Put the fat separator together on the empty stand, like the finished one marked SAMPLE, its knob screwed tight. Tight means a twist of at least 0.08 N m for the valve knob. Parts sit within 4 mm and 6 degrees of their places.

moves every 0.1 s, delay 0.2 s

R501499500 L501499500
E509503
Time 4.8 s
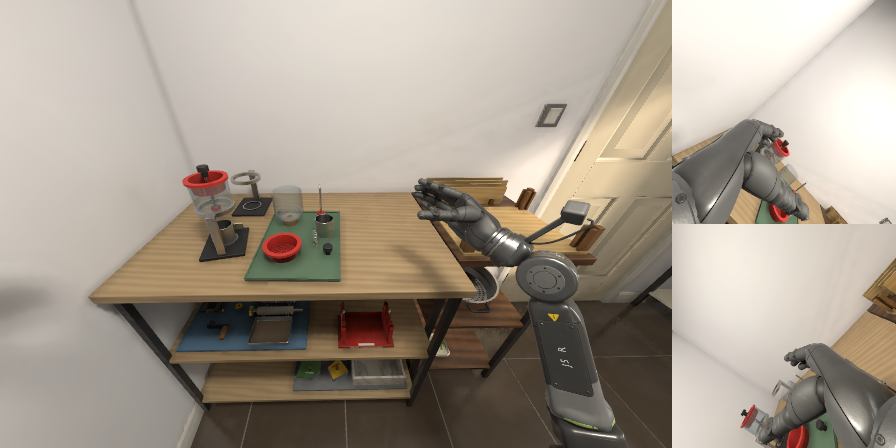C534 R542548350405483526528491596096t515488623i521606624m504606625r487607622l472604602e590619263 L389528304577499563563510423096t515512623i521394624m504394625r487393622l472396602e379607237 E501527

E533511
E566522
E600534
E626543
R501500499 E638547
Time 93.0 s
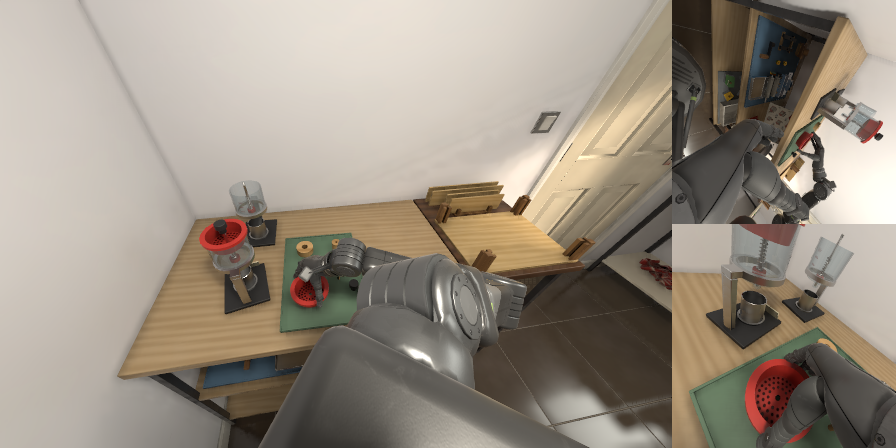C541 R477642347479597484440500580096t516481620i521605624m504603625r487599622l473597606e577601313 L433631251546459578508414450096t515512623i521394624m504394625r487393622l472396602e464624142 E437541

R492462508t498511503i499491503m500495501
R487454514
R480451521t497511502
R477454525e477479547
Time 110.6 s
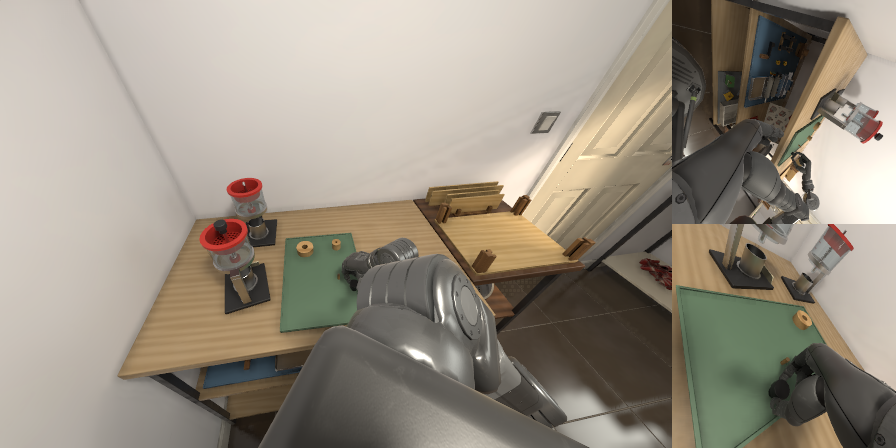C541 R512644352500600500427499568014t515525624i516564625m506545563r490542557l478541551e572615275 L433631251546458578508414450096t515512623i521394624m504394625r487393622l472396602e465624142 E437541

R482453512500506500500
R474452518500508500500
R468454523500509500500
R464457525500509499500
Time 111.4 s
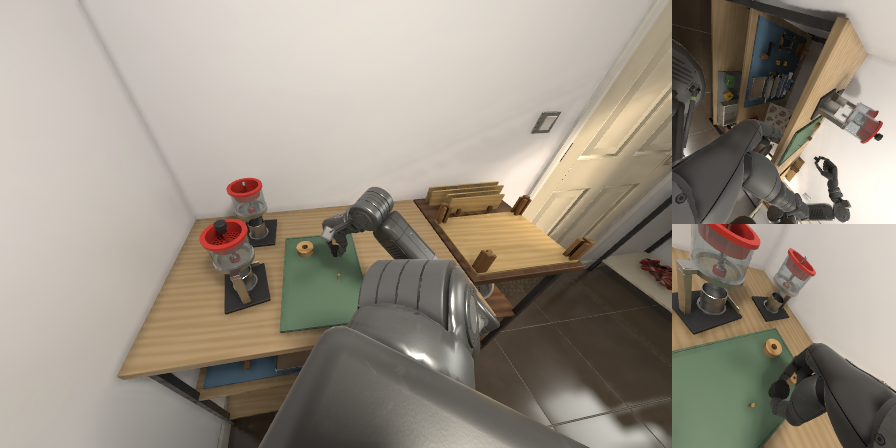C541 R498616363500600501438500579014t515525624i516564625m506545563r490543556l478542550e565612315 L433631251546459578508414450096t515512623i521394624m504394625r487393622l472396602e465624141 E437541

R457466528500509500500e479448560
R457468528500509501500e472451551
R457469528500508501500e470451543
R461474525500507501500e474455533
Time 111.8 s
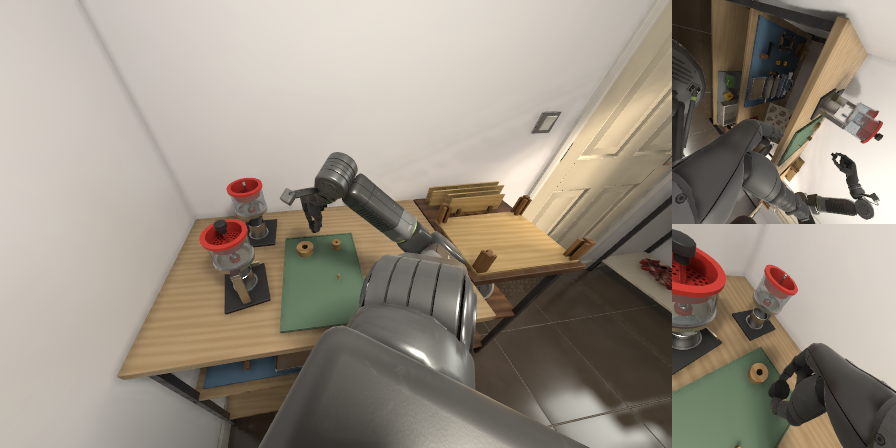C541 R480601375501600500450500587014t515525624i516564625m506545563r490543556l478542550e556596341 L433631251546459578508414450096t515512623i521394624m504394625r487393622l472396602e465624141 E437541

R468478521501506501500e479459524
R471483518500505501500e478467518
R471484519500505501500
R470482520500506501500
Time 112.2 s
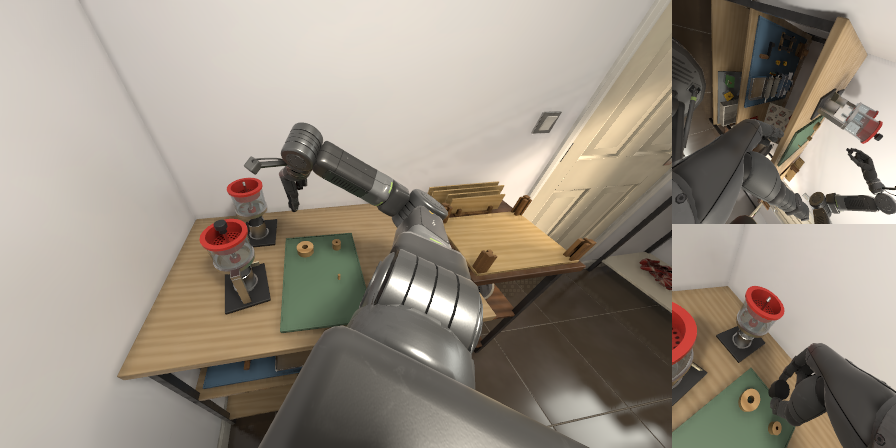C541 R467590385501600500459500591014t515525624i516564625m506545563r490543556l478542550e546578355 L433631251546459578508414450096t515512623i521394624m504394625r487393622l472396602e465624141 E437541

R467482521501506500500t502512498
R462481524501507500500
R456479528501507500500
R452479530501508500500
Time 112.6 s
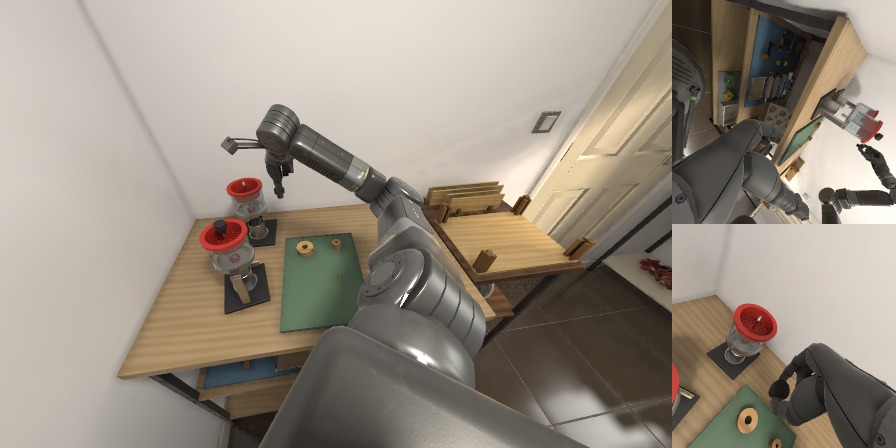C541 R457585392500600500466500594014t515525624i516564625m506545563r490543556l478542550e531575360 L433631251546459578508414450096t515512623i521394624m504394625r487393622l472396602e465624141 E437541

R451480531501509500500
R452487532501509500500
R453494532501508501500
R462507526501507501500
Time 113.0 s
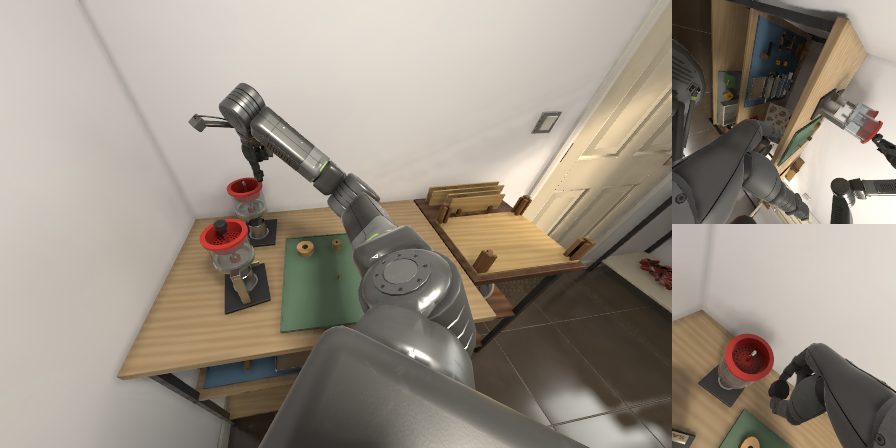C541 R439576405501600500477501597014t516525625i516564626m506545563r490543556l478542550e506572360 L433631251546459578508414450096t515512623i521394624m504394625r487393622l472396602e465624141 E437541

R473518517501506501500
R486522509
R495517504501502501500
R500509500
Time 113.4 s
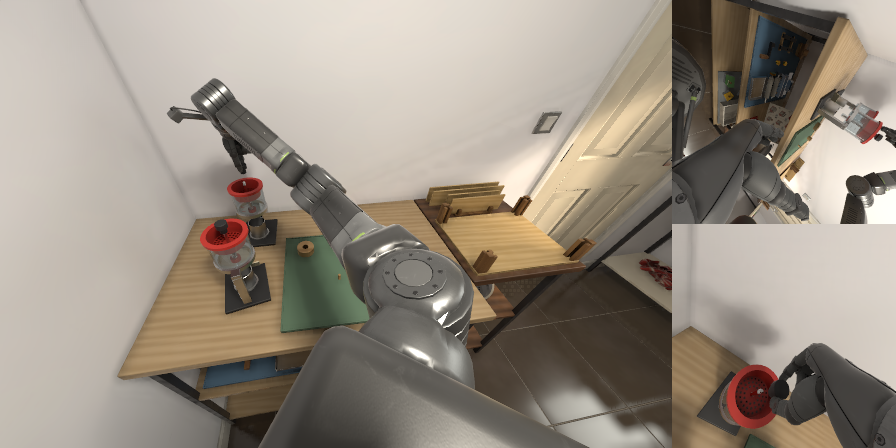C541 R424578416501600499487501599014t516525625i516564626m506545563r490543556l478542550e488566357 L433631251546458578508414450096t515512623i521394624m504394625r487393622l472396602e466624141 E437541

hold
hold
hold
hold
